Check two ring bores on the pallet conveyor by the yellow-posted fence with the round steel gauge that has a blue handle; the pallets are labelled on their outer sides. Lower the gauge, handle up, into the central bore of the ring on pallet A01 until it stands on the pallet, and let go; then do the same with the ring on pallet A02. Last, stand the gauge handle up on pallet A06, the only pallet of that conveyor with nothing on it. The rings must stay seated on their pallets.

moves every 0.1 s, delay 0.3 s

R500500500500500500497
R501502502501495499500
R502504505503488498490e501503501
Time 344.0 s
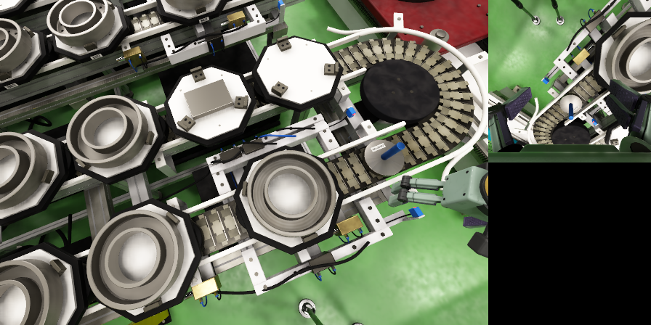C571 R582616265500600500408500539120e657598238

R503508508505478497500e502504502
R504510512507470495489e503506503
R505512513507465493500e503508504
R505513514507464492489e503509504
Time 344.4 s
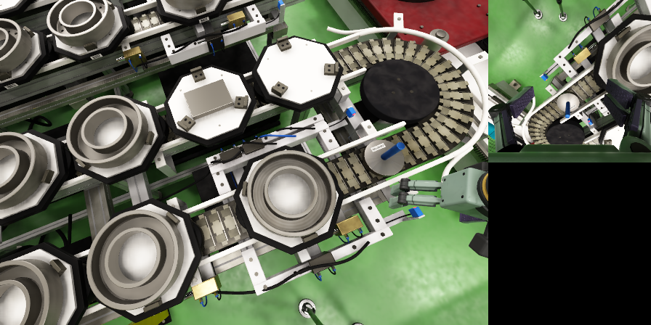C571 R583618267502600503404501528111e657599239

R505513514507464490500e503509504
R505512514507464489490e503509504
R505512514506465488500e504506501
R505512514505465487490e506498494
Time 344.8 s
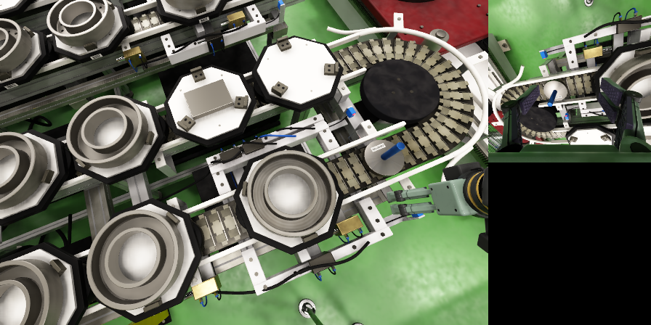C571 R585623272507599515403510480097e658602240

R506512514504464485500e506497494
R506512514504465485489e505503499
R505513514504465484500e504509503
R505513514503466483490e504509502
